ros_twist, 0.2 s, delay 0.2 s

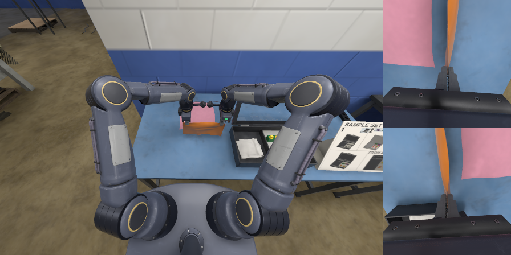R 512 -178 138, 0 0 -100, 100 -1 0, 2. L 513 27 140, 0 1 -100, -100 1 0, 2. Base. Head 0 54. Camera 47 -1 743, 58 0 -81, 0 -100 0

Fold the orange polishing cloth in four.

right_twist: {linear: {x: 0.009, y: -0.019, z: -0.010}, angular: {x: 0.00, y: 0.00, z: 0.00}}
right_gripper: {position: 0.000}
left_twist: {linear: {x: 0.010, y: -0.017, z: -0.003}, angular: {x: 0.00, y: 0.00, z: 0.00}}
left_gripper: {position: 0.000}
cmd_vel: {linear: {x: 0.000, y: 0.000}, angular: {z: 0.00}}
head: {pan: 0.00, tilt: 0.00}
